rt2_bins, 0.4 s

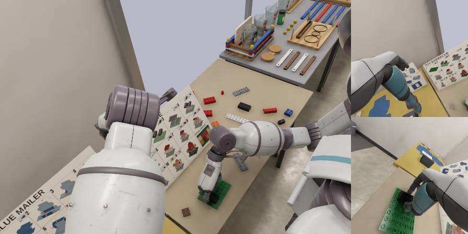R 407 135 35, -1 5 -100, -3 100 5, 16, tips 22 35 152, 26 86 155, 9 56 79. L 520 328 507, 1 0 -100, -100 0 -1, 119, tips 22 14 152, 30 -130 154, 6 -130 154. Base. Camera 110 517 1052, 50 -46 -74, -76 -64 -12

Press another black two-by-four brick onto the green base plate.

0 134 116 150 127 129 138 201 128 123 129 127 131 128 128 126 135 128 128 128 128 128 128 0 128 128 128 128 128 128 128 128 128 128 128 128
